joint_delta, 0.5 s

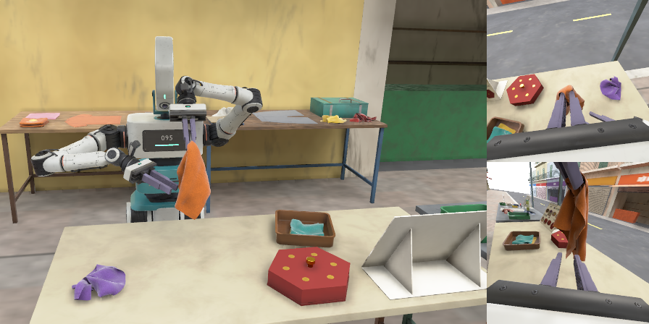R joints 73 53 -71 126 -128 34 34, 511 -10 1031, 58 75 -31, 79 -61 0, 30. L joints 132 21 -92 93 87 -87 71, 545 56 1193, 71 -1 -71, -1 -100 0, 9. Torso joints 285. Base. Camera 2008 -117 1606, -93 23 -30, 23 97 4

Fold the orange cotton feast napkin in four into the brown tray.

R481426501448447518520500 L500500500500500500500491
